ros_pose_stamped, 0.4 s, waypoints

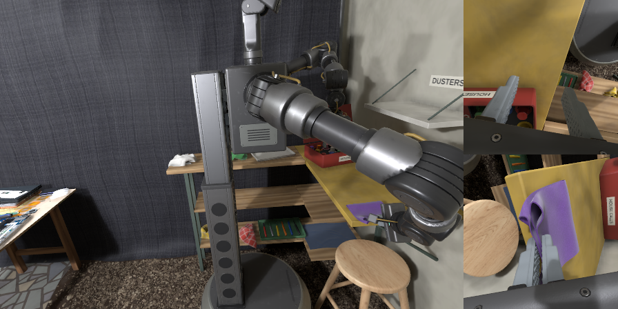R 433 -211 11, -2 85 -53, -1 53 85, 6. L 402 157 161, 0 0 -100, -100 -3 0, 55. Base. Camera -5 -902 548, -5 93 -36, 100 2 -8
right_pose: {position: {x: 0.4326, y: -0.2106, z: 0.0106}, orientation: {x: 0.011, y: -0.874, z: -0.487, w: 0.005}}
right_gripper: {position: 0.0058}
left_pose: {position: {x: 0.4023, y: 0.1567, z: 0.1611}, orientation: {x: -0.717, y: 0.697, z: 0.002, w: 0.000}}
left_gripper: {position: 0.0547}
base: {forward: 0.0000, left: 0.0000, turn_left: 0.000}

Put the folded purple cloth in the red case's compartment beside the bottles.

right_pose: {position: {x: 0.4282, y: -0.1854, z: 0.0651}, orientation: {x: 0.007, y: -0.960, z: -0.280, w: 0.006}}
right_gripper: {position: 0.0068}
left_pose: {position: {x: 0.4025, y: 0.1570, z: 0.1610}, orientation: {x: -0.717, y: 0.697, z: 0.002, w: 0.000}}
base: {forward: 0.0002, left: 0.0000, turn_left: 0.000}
